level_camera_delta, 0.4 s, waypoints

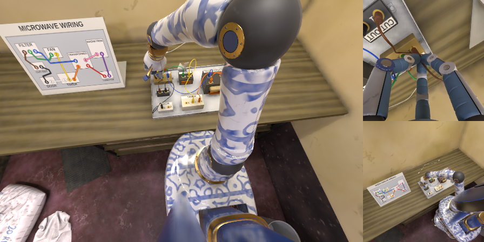R -133 514 491, -26 92 31, -58 -40 71, 1, tips 0 -15 146, 6 0 149, -5 -1 148. Base. Head -7 66. Camera 1455, 0 91 41, 100 0 0

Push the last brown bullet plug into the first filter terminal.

R501507502508500507503t500503499i487496493m514496492 B500500500
